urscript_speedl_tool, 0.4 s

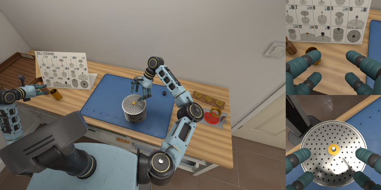R -56 652 484, -48 81 -34, -57 0 82, 57, tips 19 -37 122, 19 36 121, -19 36 121, -19 -36 121. L -641 621 531, 4 64 76, 100 0 -6, 34, tips 19 25 131, 19 -25 131, -19 -26 131, -19 26 131. Base. Camera 892, -3 80 60, 100 4 0

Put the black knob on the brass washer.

speedl(in_tool([0.000, 0.000, 0.000, 0.00, 0.00, 0.00]), a=5) # right
rq_move(0) # right
set_thumb([0.000, -0.041, 0.005]) # right
set_index([0.000, 0.037, 0.003]) # right
set_middle([0.000, 0.033, 0.005]) # right
set_ring([0.000, -0.038, 0.003]) # right
speedl(in_tool([0.000, 0.000, 0.000, 0.00, 0.00, 0.00]), a=5) # left
rq_move(177) # left
set_thumb([0.000, 0.000, 0.000]) # left
set_index([0.000, 0.000, 0.000]) # left
set_middle([0.000, 0.000, 0.000]) # left
set_ring([0.000, 0.000, 0.000]) # left
set_base([0.000, 0.000, 0.000])
